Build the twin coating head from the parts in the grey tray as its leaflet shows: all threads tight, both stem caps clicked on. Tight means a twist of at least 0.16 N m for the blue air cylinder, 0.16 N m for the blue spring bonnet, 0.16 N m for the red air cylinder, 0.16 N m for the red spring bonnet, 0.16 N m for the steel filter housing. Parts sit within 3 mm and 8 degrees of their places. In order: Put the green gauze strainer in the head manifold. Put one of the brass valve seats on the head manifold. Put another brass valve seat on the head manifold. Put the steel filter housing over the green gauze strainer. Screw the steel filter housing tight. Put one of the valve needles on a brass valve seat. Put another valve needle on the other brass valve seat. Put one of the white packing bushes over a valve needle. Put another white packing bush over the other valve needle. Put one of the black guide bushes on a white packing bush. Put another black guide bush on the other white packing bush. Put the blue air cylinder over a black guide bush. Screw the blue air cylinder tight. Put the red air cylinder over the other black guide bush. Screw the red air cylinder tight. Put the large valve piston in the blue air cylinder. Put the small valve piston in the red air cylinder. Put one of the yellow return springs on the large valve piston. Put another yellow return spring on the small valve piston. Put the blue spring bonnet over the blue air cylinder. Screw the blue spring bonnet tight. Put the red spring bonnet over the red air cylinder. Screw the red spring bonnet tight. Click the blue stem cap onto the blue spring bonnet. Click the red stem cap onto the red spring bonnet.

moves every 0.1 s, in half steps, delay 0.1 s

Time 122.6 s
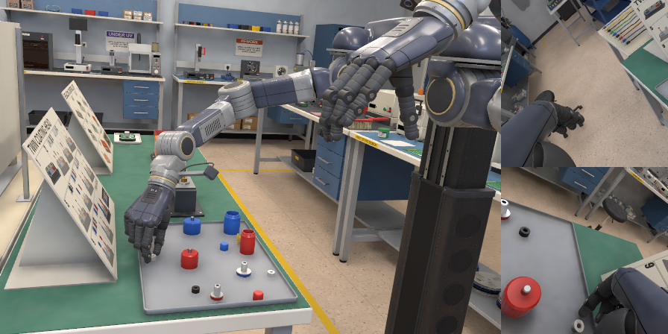C515 R457608469500600500466500406009t515530624i515564626m507544574r490540566l479539559e496536562 L538521388500600500597500526096t515512623i521394624m504394625r487393622l472396602e622518378

Rt500503501i501494500
Rt500504500i501493500
Rt500506499i501492499
Rt500502499i500495499
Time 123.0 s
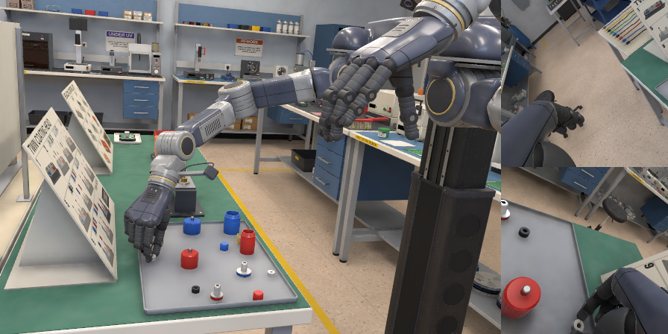C515 R457608468500600500466499406004t515533625i516560627m507544574r490540566l479539559e496536562 L538521388500600500597500526096t515512623i521394624m504394625r487393622l472396602e622518378

Rt500505499i501493498m500500498r500500499l500500499
Ri501494498m500500497r500500497l500500498
Rm500500497l500500497
Rm500500497r500500497
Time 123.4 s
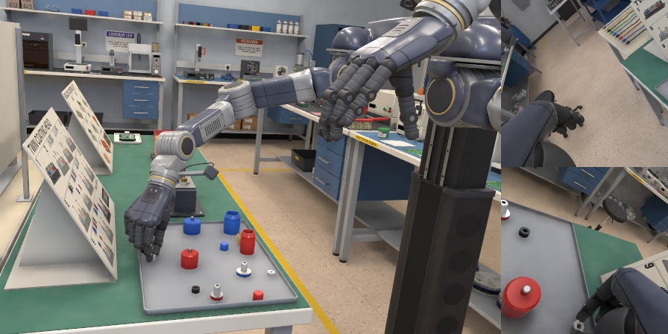C515 R457608469500600500466500406003t515533625i516558626m507544572r490540564l479539558e496536562 L538521388500600500597500526096t515512623i521394624m504394625r487393622l472396602e622518378

hold
hold
R503490504
R503474506e494480503
R501444516e493464517
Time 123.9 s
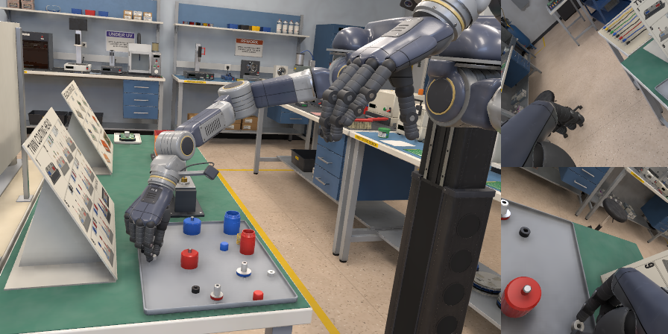C515 R457607469500600500466500406003t515533625i516558626m507544570r491540562l479539556e496536562 L538521388500600500597500526096t515512623i521394624m504394625r487393622l472396602e622518378

R503422530e498458537
R506416550e505458554
R508420568e513460567
R506428582e523468575
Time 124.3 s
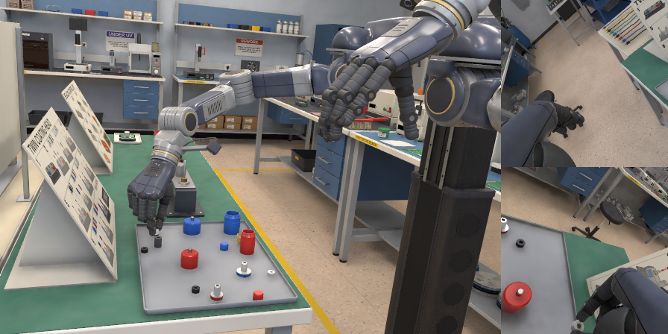C515 R458593475499600500466500406003t515533625i516558626m507544570r491540562l479539556e496527570 L538521388500600500597500526096t515512623i521394624m504394625r487393622l472396602e622518378

R507436590e529472574
R508446596e538478577
R509452600e543482574
R509458602e549486571
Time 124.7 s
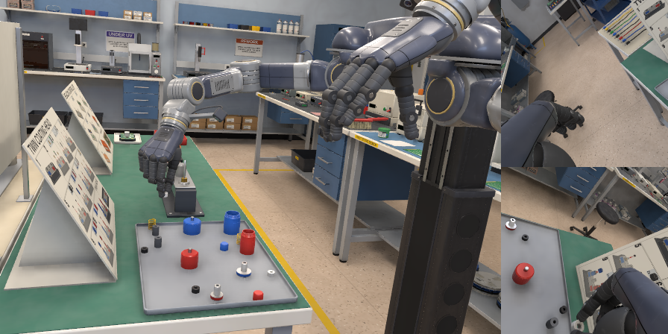C515 R459579493499600500466500406003t515533625i516558626m507544570r491540562l479539556e502521587 L538521388500600500597500526096t515512623i521394624m504394625r487393622l472396602e622518378

R510464604e554492568
R508468604t502505498m500500499r499501499l500501499e557500561
R508472606e558500555
R508478606e559504549
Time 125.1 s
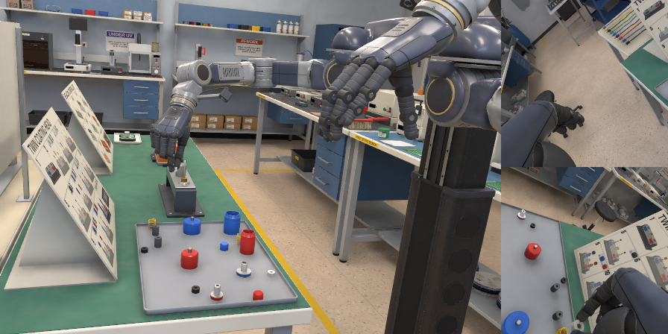C515 R461571516499600500466500406003t515533625i516558626m507544570r490540562l479540556e514519603 L538521388500600500597500526096t515512623i521394624m504394625r487393622l472396602e622518378

R508482606e560506544
R509490600e555508535
R507498590e547506528
R505504566
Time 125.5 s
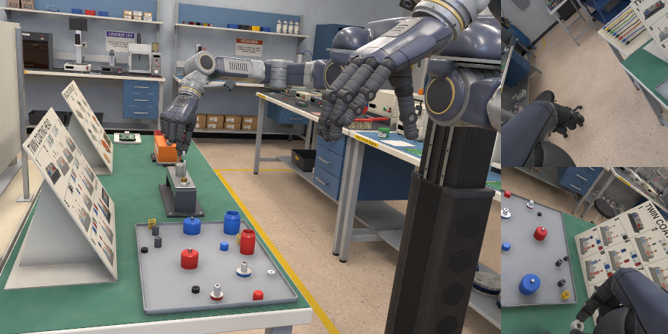C515 R462567538499600500466500406003t516533624i516558626m507544569r490541561l478540555e528520613 L538521388500600500597500526096t515512623i521394624m504394625r487393622l472396602e622518378

R505506540
R503504516
hold
R502500500
